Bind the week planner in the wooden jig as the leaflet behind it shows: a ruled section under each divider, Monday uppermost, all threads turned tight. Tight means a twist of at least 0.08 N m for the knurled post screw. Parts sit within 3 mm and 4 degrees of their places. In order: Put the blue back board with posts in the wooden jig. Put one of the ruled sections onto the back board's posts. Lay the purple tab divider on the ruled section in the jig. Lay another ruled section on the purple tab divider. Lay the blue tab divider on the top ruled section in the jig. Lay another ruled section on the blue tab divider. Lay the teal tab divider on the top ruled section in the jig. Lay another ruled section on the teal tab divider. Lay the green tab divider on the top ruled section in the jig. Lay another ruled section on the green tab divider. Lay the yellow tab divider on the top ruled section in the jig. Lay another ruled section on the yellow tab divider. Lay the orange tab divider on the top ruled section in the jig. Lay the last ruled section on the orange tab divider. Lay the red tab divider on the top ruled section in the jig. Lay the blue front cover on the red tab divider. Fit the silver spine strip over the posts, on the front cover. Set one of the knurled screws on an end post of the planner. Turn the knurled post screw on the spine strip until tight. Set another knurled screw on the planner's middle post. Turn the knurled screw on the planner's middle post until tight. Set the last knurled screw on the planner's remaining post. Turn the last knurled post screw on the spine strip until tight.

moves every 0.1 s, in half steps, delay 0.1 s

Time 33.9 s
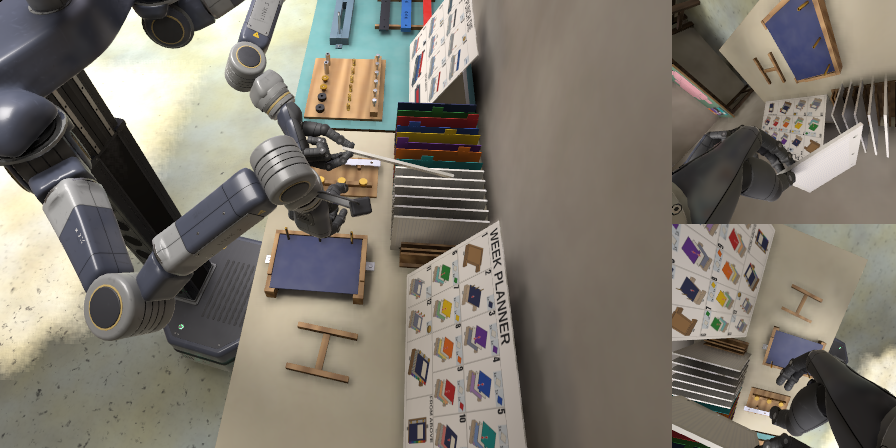C557 R494653364540552575475586455029t515525625i524569626m506569625r490540566l479539560e419639311 L496651391598513485520431570000t517461624i526447625m506447624r490457556l478458551e473604485

R523454536 L462498522527512481500i495513494m499512493e501498488
R511480519501502497500 L464496519525510482500e502498486
R503494505 L473496513518506487500t500471486i495514494m501511494e504504489
L483498506510502493500m503509496e506512493
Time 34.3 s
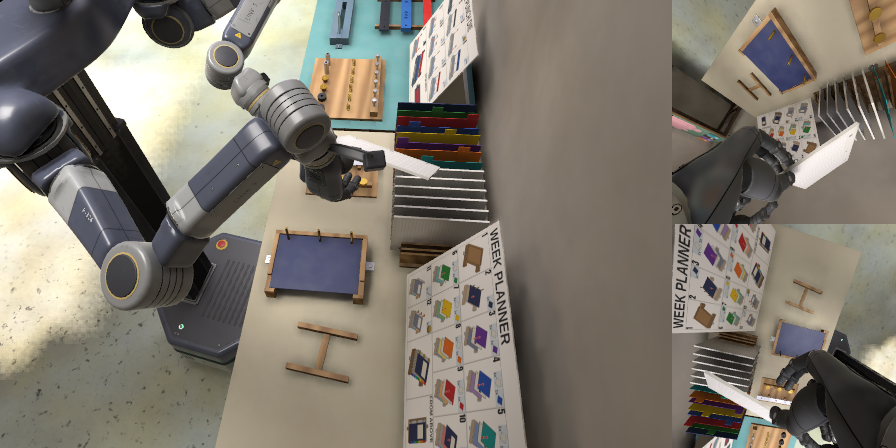C557 R500642372544552573473586456029t515525625i524569626m506569625r490540566l479539560e426631317 L488650395597503478515416552000t516461624i524447625m502448624r490457556l478458551e473604483

L492498502503500497500
Lt500471486i497516493m500510495
hold
L499498503
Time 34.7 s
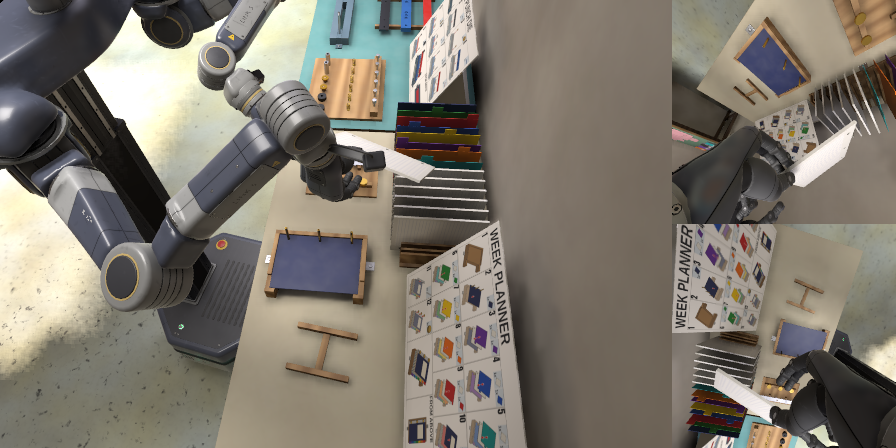C557 R500642371545551573473586456029t515525625i524569626m506569625r490540566l479539560e426631317 L486650395597502477513413548000t516461624i524446625m505448624r490457556l478458551e474605482

Li495512495m500511494
hold
hold
hold
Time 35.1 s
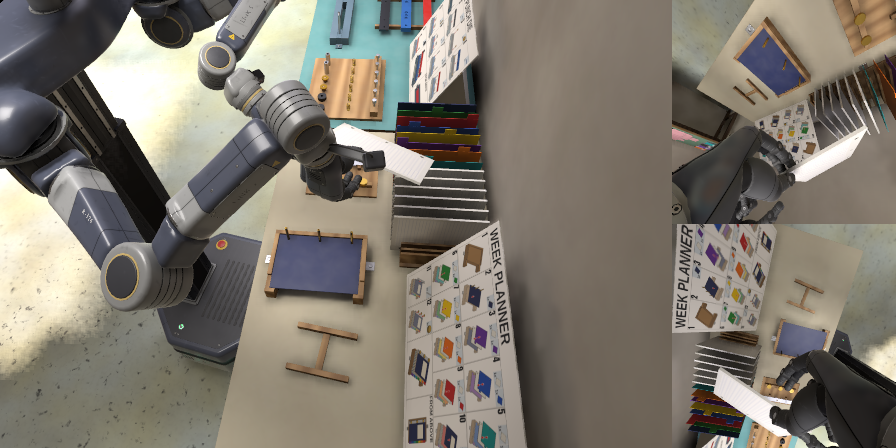C557 R500642372545551573473586456029t515525625i524569626m506569625r490540566l479539560e426631317 L486650395597502477513414549000t516462624i525448625m508447624r490457556l478458551e474605482

hold
L496500500
hold
hold
